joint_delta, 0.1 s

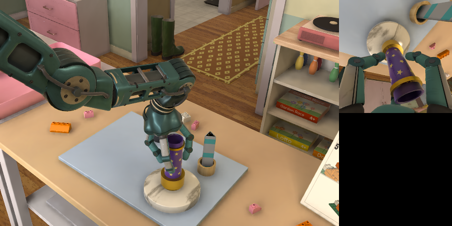R joints 35 34 47 22 -90 70, 450 -270 884, -8 -27 -96, -27 -92 28, 53, tips 0 -35 152, 30 17 152, -30 17 152. Torso joints 819. Camera -255 -464 1519, 80 23 -56, 30 -95 3

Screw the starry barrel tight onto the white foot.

R499503494440410246501t500500500i500500500m500501500
